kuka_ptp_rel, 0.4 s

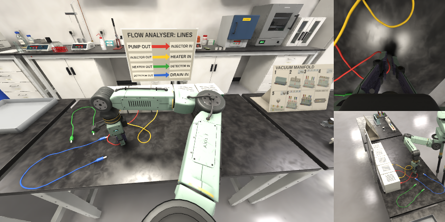R joints 13 103 -81 117 105 -92 158, 512 314 811, 1 0 -100, -79 -61 -1, 11. Torso joints 531. Base. Head 14 39. Camera 239 21 1272, 75 18 -63, 24 -97 0

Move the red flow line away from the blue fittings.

PTP_REL {A1 -0.12, A2 0.12, A3 0.24, A4 -0.11, A5 0.25, A6 -0.21, A7 0.08}
GRIP(18.2)
